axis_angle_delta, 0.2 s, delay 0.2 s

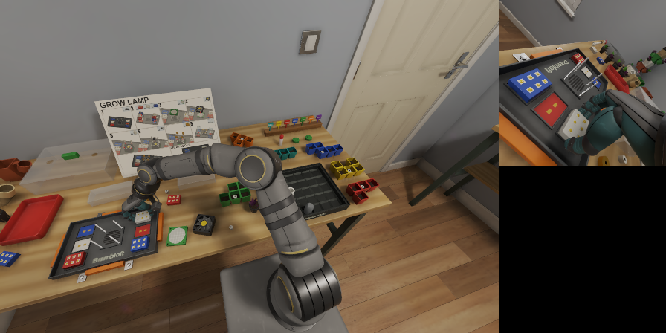R 403 414 21, 0 -1 -100, 1 100 -1, 43, tips 11 11 104, 18 66 105, 5 67 105. Base. Camera 16 139 604, 65 -18 -74, -26 -96 0

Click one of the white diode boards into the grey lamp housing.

position: 0.0 -0.1 1.6; rotation: -0.99 -0.15 -0.01 0.1; gripper: 5.6; thumb: 0.1 -1.0 -0.1; index: 0.0 0.9 0.0; middle: 0.0 0.9 0.0
